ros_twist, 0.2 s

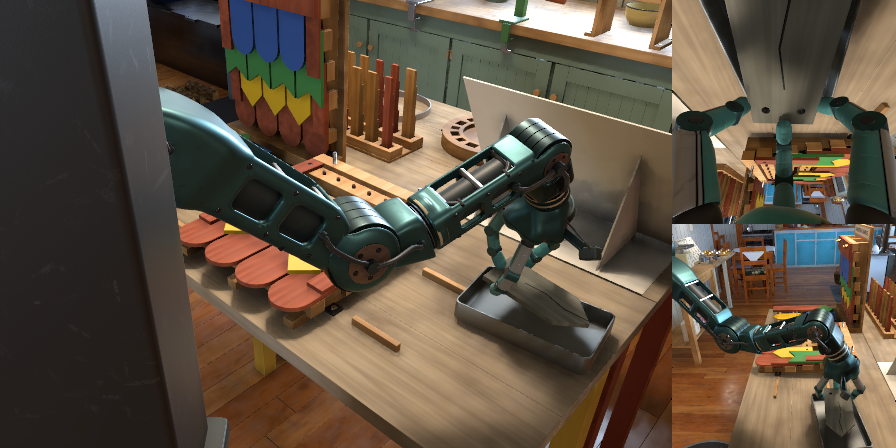R 358 -476 83, 26 25 -93, -27 95 17, 51, tips 0 -51 153, 43 25 153, 1 0 145. Base. Camera -410 -191 633, 85 -3 -53, -3 -100 1

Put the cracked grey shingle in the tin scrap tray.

twist: {linear: {x: -0.004, y: -0.003, z: -0.105}, angular: {x: 0.06, y: -0.03, z: 0.00}}
gripper: {position: 0.036}
thumb: {thumb_x: 0.000, thumb_y: 0.000, thumb_z: 0.000}
index: {index_x: 0.000, index_y: 0.000, index_z: 0.000}
middle: {middle_x: 0.000, middle_y: 0.000, middle_z: 0.000}
cmd_vel: {linear: {x: 0.000, y: 0.000}, angular: {z: 0.00}}
